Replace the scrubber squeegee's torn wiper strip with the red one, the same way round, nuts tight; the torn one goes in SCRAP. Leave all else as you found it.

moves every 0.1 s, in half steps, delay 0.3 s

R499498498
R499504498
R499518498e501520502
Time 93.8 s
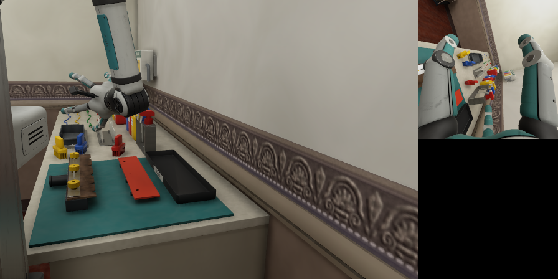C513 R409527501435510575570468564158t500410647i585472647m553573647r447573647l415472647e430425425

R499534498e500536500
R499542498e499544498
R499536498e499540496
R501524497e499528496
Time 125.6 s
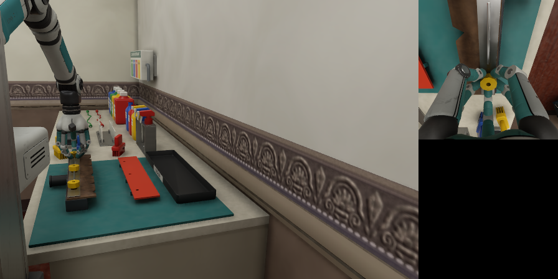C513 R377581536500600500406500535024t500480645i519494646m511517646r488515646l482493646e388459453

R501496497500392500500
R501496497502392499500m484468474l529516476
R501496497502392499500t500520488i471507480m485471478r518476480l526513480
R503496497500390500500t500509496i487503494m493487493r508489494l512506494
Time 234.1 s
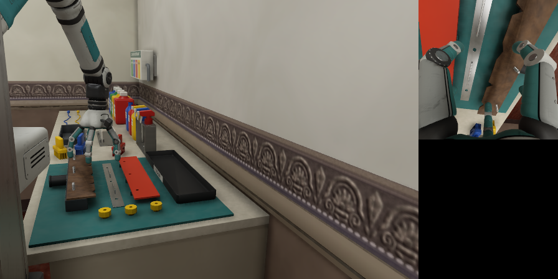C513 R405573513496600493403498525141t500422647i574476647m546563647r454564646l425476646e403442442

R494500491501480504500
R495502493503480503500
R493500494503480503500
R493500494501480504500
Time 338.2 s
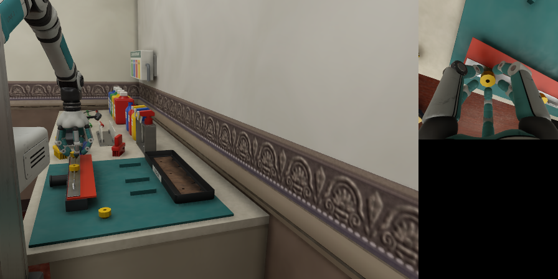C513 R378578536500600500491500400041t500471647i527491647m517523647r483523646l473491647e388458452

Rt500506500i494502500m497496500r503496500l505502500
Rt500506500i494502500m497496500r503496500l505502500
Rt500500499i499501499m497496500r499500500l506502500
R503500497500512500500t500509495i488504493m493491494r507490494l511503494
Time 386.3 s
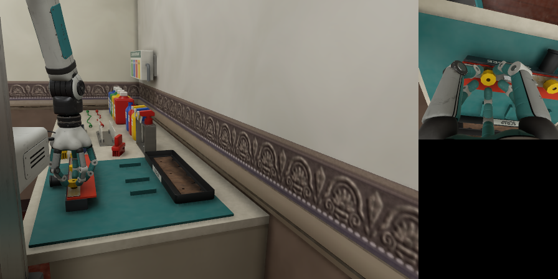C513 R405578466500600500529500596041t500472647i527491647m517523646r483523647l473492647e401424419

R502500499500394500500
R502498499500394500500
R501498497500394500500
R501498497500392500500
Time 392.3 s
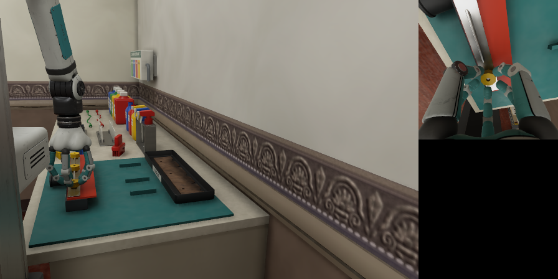C513 R405578466500600500580499440039t500473646i526492646m515523646r483522646l474490646e401425420

R501500497500394500500
R501500497500394500500
R502498499500394500500
R501498497500392500500
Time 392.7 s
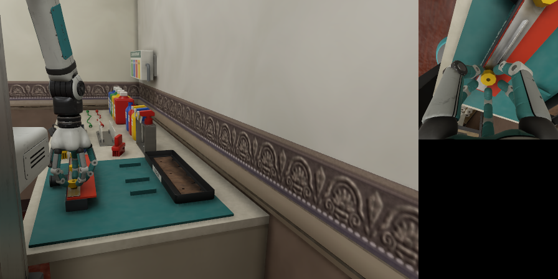C513 R405578466500600500599500514041t500472646i527492646m516523646r483523646l472491646e401425420

R501498497501392502500
R501498497501394502500
R502498499500394500500
R502498499500394500500
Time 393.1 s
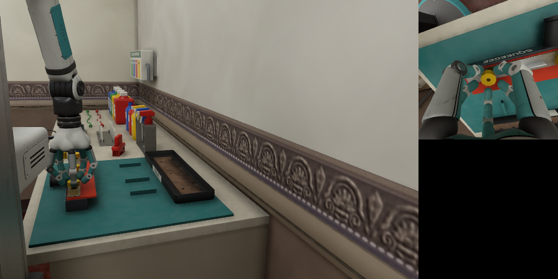C513 R405578466500600500567500574041t500472646i527492646m516523646r483523646l473491646e401425420

R499500498500394500500
R499500498500394500500
R501498497500394500500
R502498499500394500500
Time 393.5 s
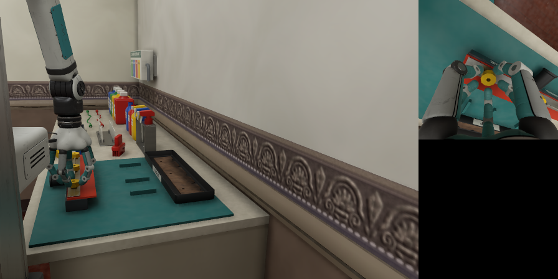C513 R405578466500600500487500599041t500472646i527492646m516523646r483523646l473491646e401425420

R502498499500394500500
R501498497500392500500
R501498497500394500500
R501498497500394500500
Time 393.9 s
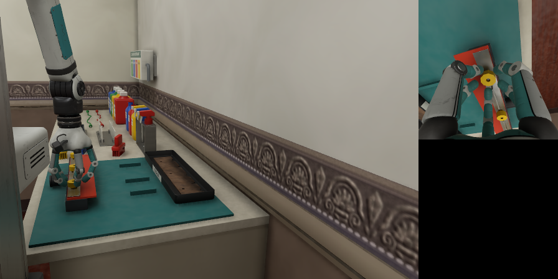C513 R405578466500600500421500561041t500472646i527492646m516523646r483523646l473491646e401425420

R502500499500394500500
R502500499500394500500
R502498499501394502500
R499498498501394502500
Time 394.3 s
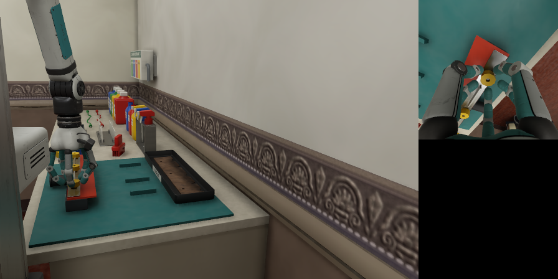C513 R405578466500600500401500487041t500472646i527492646m516523646r483523646l473491646e401425420

R501498497500394500500
R501498497500394500500
R502502499500420500500
R502510499500462500500
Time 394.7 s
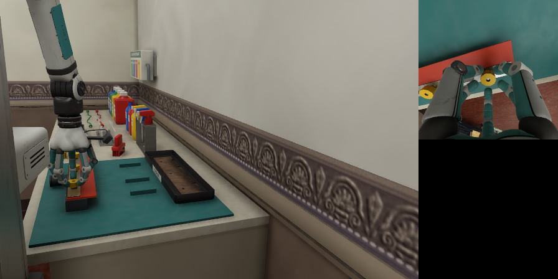C513 R405578466500600500431500428041t500472646i527492646m516523646r483523646l473491646e401425420

R501512497t500504500i497501500m498497500r502498500l503501500
R501508497t500505500i496501500m498496500r503497500l504501500
Ri496501500m498496500r503496500l504501500
Rt500505500i496501500m497496500r502496500l504501500
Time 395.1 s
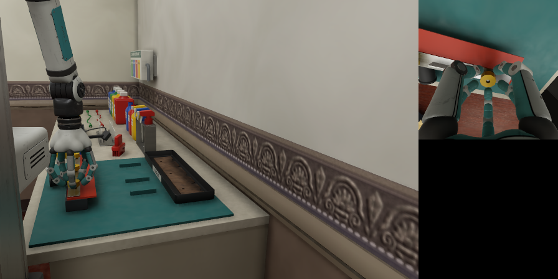C513 R405580466500600499471499404040t500472646i527492646m516522646r483523646l473491646e401426421

Rt500505500i496501500m497496500r502496500l504501500
Rt500505500i496501500m497496500r503496500l504501500
Rt500499500i495501500m497496500r503496500l505501500
R501500497500528500500t500502499i499500499m499499499r501499499l501500499
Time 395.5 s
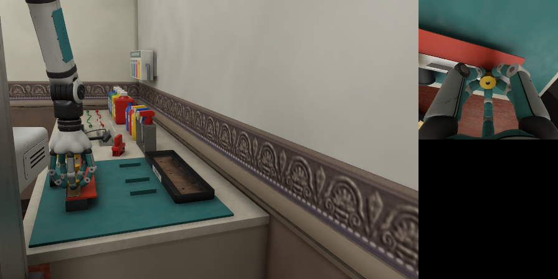C513 R405580466500600499470499404030t500478647i523493646m513518647r486519646l477493646e402426422

R501500497502570499500t500512494i486504492m490487491r509488492l515505492
R500500500502598499500t500523487i474509482m483477481r516478482l527509482
R500500500500606500500t500527483i467511476m479472474r520472475l534510475
R501498497500608500500
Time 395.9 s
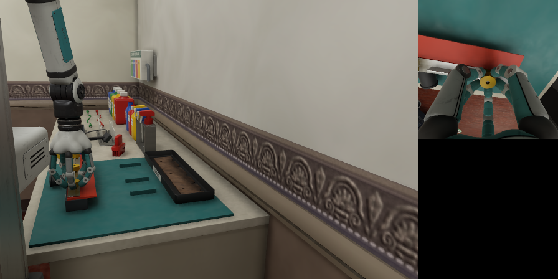C513 R405580466500600500449500414026t500479647i520493646m512516647r488517646l478493647e401426422

R501496497500610500500i469510477m478473475r519473477l533507477
R501496497500610500500
R501496497500608500500
R501496497500608500500
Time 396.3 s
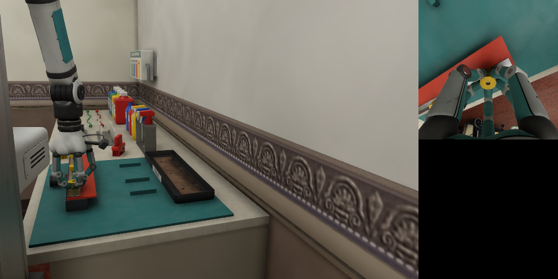C513 R405580466500600500406500466023t500480646i519494645m512515646r488516645l480495646e401426422

R501496497500608500500
R501496497500608500500m478474475l533506476
R501496497500608500500
R501498497500608500500
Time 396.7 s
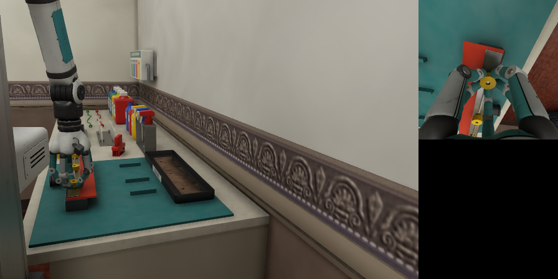C513 R405580466500600500415500552023t500481646i519495645m512515646r488516645l480495646e402426422

R501496497500610500500
R501496497500610500500
R501498497500608500500
R501496497500608500500i469508477l533505476
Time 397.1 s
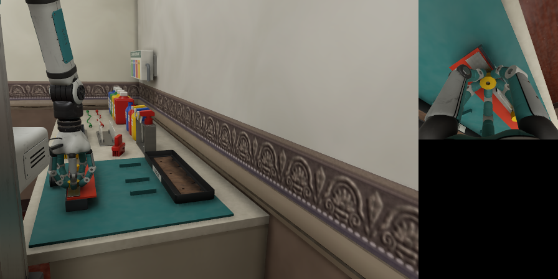C513 R405580466500600500478500597023t500481646i519495645m512515646r488516645l480495646e402426422

R501496497500608500500
R501496497500608500500
R501496497500608500500
R501496497500608500500
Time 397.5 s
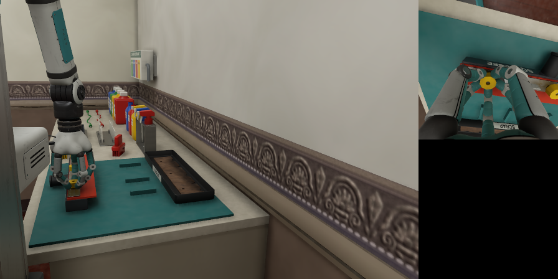C513 R405580466500600500554500584023t500481646i519495645m512515646r488516645l480494646e402426422

R501496497500608500500
R501496497500610500500
R501496497499610498500
R501496497499608498500
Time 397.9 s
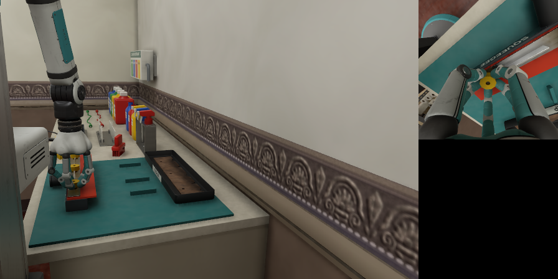C513 R405581466500600500595500530023t500480646i519495645m512515646r488516645l480494646e402426422

R500496496500608500500
R501496497500608500500
R501498497500608500500t500516491i480505488m485483487r513483488l522503487
R499496498500608500500t500503498i496501498m497497498r502497498l504501498
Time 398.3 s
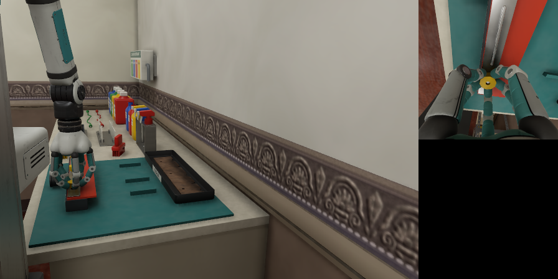C513 R405581466500600500588500453023t500480646i519495645m512515646r488516645l480494646e402426422

R499496498500596500500t500499500i501500500m500501500r500501500l499500500
R499498498500556500500
R499496498500506500500t500500499m500500499r500500499
R501488497500450500500t500500499i500500499m500500499r499500499l500499499
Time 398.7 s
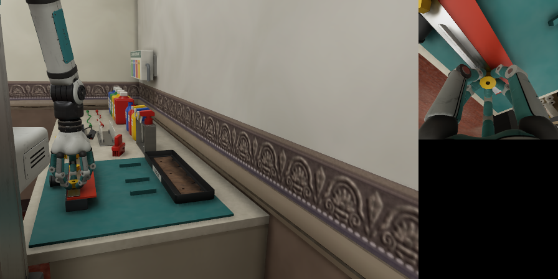C513 R405580466500600500522500402026t500479647i521494646m513516646r487517646l478494646e402426422

R501484497500412500500t500497499i503499499m501503499r497502499l497498499
R501486497500396500500t500493500i506497500m503506500r496505500l494497500
R501494497500394500500t500493500r496506501l495498501
R502498499500394500500t500496500i503498501r498504501l497499501
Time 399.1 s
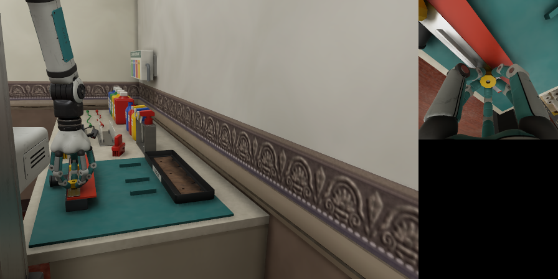C513 R405579466500600500538500407029t500477646i522494646m514517646r486518646l478494646e402426421

R502500499500394500500r500501501
R499498498500392500500t500501500
R501498497501392502500
R501498497501394502500
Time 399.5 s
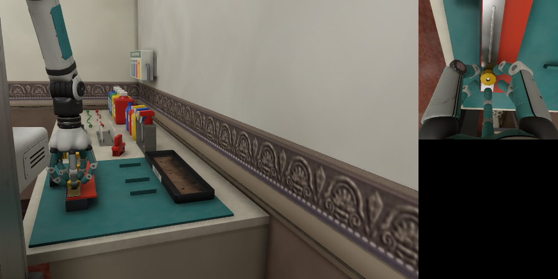C513 R405578466500600500592500460042t500471646i527491646m516523646r483523646l473492646e401425420

R502500499500394500500
R502498499500394500500
R501498497500394500500
R501498497500394500500
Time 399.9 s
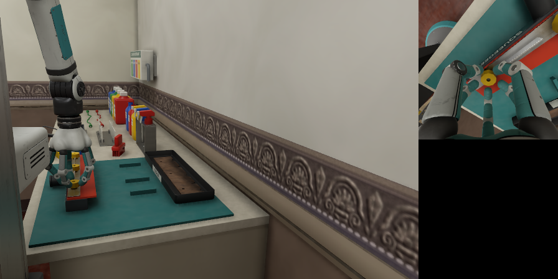C513 R405578466500600500589500546041t500472646i527491646m517523646r483523647l473492646e401425420

R501500497500394500500
R502498499500394500500
R502498499500394500500
R499498498500394500500
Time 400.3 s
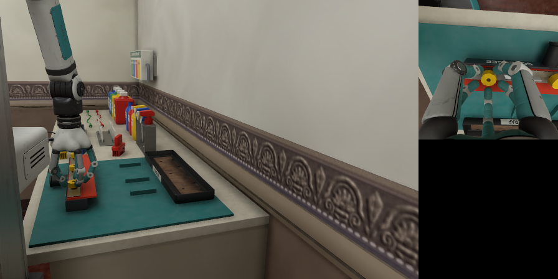C513 R405578466500600500531500595041t500472646i527491646m517523646r483523647l473492646e401425420

R499500498500394500500
R501498497500394500500
R502498499500394500500
R502498499500392500500
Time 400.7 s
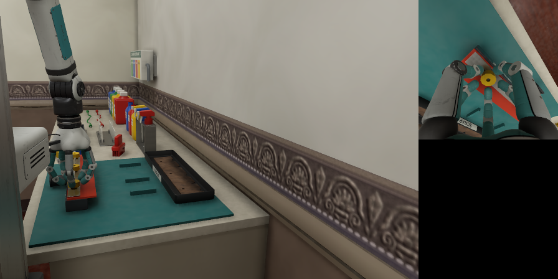C513 R405578466500600500455500589041t500472646i527491646m517523646r483523647l473492646e401425420

R501500497500392500500
R501498497500394500500
R501498497500394500500
R502498499500394500500
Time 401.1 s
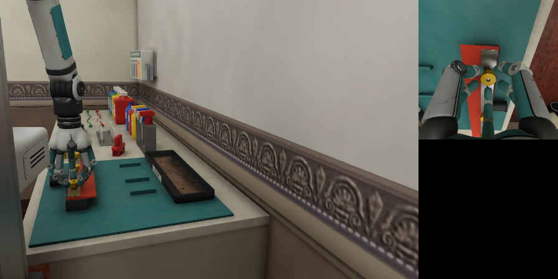C513 R405578466500600500408500540041t500472646i527491646m517523646r483523647l473492646e401425420

R501500497500394500500
R501498497500394500500
R501498497500394500500
R502498499500394500500
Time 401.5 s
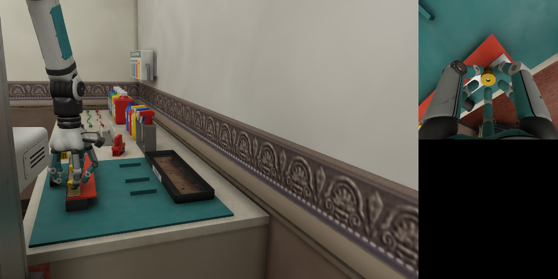C513 R405578466500600500411500455041t500472646i527491646m517523646r483523647l473492646e401425420

R502502499500410500500
R499508498500450500500
R499510498501484502500t500502500i498501500m499498500r502498500l502500500
R501508497t500504500i496501500m498497500r503496500l504501500
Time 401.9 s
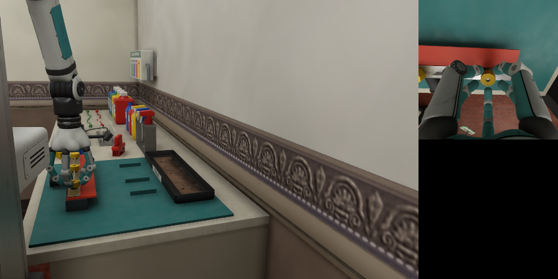C513 R405578466500600500464500407041t500472646i527491646m517523646r483523647l473492646e401425420

R504504499r503496500
Rt500504500i496501500m498497500r503496500l504501500
Rt500504500i496501500m498497500r503496500l504501500
Rt500504500i496501500m498497500r503496499l504501500
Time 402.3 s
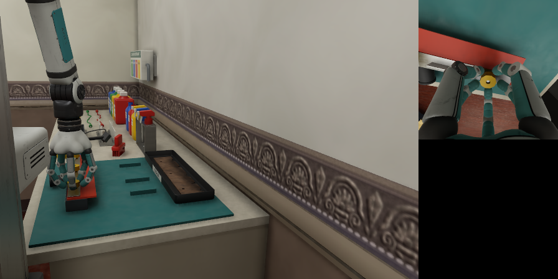C513 R405580466500600500471500404034t500475646i524492646m515521646r485520647l476492646e402426422

Rt500499500i496502500m498497500r500500499l504501500
R501500497500516500500i496502500m497497500r500500499l500501500
R501500497500556500500i501500500m497496500
R499500498500590500500t500508497i490504495m494492495r507490495l511503495
